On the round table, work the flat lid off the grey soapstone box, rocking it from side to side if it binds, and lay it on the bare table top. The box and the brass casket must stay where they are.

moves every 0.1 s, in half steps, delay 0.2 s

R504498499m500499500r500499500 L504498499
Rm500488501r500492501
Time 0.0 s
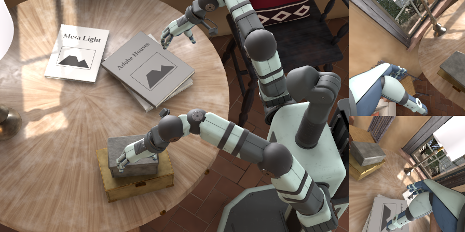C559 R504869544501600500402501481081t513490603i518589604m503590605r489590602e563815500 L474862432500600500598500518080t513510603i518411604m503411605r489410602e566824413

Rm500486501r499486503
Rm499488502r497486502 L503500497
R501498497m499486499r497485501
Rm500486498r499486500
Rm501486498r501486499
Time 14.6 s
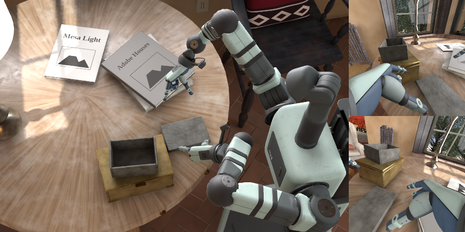C559 R504931533515581443403503478060t513489603i518589604m505533554r492532550e541840541 L517931481480572567595498531060t514511603i518411604m504466554r492468549e535864409

done
